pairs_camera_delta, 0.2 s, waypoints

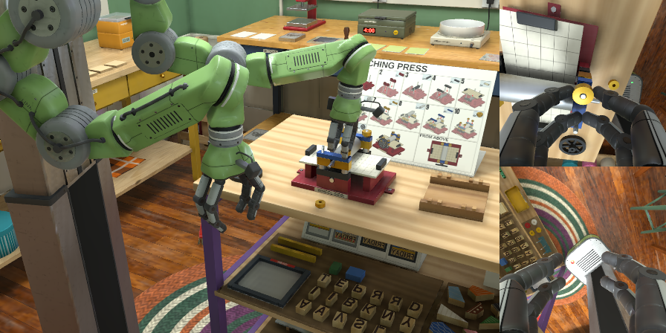R -34 90 1012, 4 90 43, -81 28 -52, 48, tips 18 -32 146, 18 32 147, -18 32 146, -18 -32 147. L 233 -44 1412, -7 88 48, -39 42 -82, 22, tips 18 19 147, 18 -19 147, -18 -7 143, -18 6 142. Base. Camera 715, -4 -90 -43

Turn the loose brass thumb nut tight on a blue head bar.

R: position x=+0 y=+0 z=+0 rotation rx=+0.1 ry=+0.5 rz=+0.1 grip=-1 thumb thumb_x=+0 thumb_y=-1 thumb_z=+0 index index_x=+0 index_y=+0 index_z=+0 middle middle_x=+0 middle_y=+0 middle_z=+0 ring ring_x=+0 ring_y=+0 ring_z=+0 | L: position x=-1 y=+3 z=-5 rotation rx=-0.8 ry=-18.9 rz=-9.2 grip=+3 thumb thumb_x=+0 thumb_y=+1 thumb_z=+0 index index_x=+0 index_y=-1 index_z=+0 middle middle_x=+0 middle_y=-2 middle_z=+0 ring ring_x=+0 ring_y=+2 ring_z=+0 | base forward=+0 left=+0 turn_left=+0.0
